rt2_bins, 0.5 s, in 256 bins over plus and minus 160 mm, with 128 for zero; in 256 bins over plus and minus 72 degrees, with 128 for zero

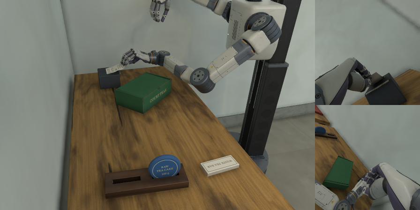R 510 -8 343, 14 10 -99, 81 56 17, 14, tips 15 32 124, 21 61 126, 4 61 125, -12 62 122, -27 64 109. L 709 -14 115, 85 17 -51, -50 -10 -86, 0, tips 15 -41 123, 21 -52 126, 5 -52 125, -13 -48 120, -28 -49 109. Base. Camera 606 1280 607, -5 -86 -51, -100 6 0

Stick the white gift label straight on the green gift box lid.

0 137 143 95 125 132 129 217 128 128 128 128 128 128 128 128 128 128 128 128 128 128 128 102 176 186 130 135 99 255 128 128 128 128 128 128 128 128 128 128 128 128 128 128 128 128 128 128
